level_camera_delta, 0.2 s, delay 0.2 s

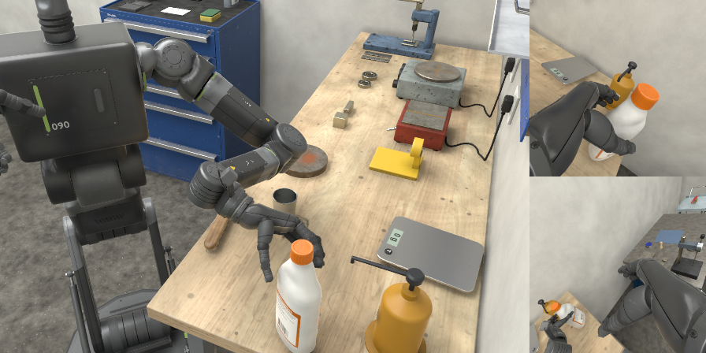R -340 353 561, 79 61 0, -4 5 -100, 96, tips 15 -12 123, 21 106 124, 4 106 125, -13 107 122, -28 104 102. L 59 647 581, 30 53 -79, -93 1 -35, 85, tips 15 3 124, 21 -96 125, 4 -98 125, -12 -98 122, -28 -99 105. Camera 1725, 1 60 80, 100 -1 0

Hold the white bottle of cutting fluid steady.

R500500500500500500500 L510551477495491499486t500492500i500505500m500508500r500508500l500505502
